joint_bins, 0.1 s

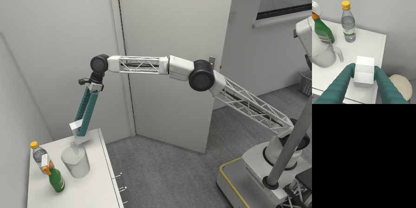R joints -63 51 37 18 68 140, 532 1173 915, -8 49 -87, 99 15 0, 59. Torso joints 187. Camera -464 1076 1789, 73 -28 -63, -38 -92 -3

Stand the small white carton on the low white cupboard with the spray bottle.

128 128 129 128 127 128 77 128
